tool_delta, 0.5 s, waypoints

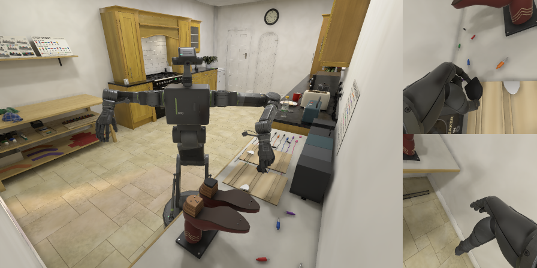R -501 452 918, 0 100 0, -3 0 -100, 96, tips 15 -12 123, 21 106 124, 4 106 125, -13 107 122, -28 104 102. L 328 610 826, 7 100 4, 6 -5 100, 30, tips 15 -15 124, 15 -76 125, 6 -45 62, -10 -42 56, -22 -42 51. Base. Camera 778, 0 44 90, 100 0 0

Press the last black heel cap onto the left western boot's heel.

R500500500501500501500 L611426428499497480484t500489499i501510499m500501501r500500500l501501500 B500500500
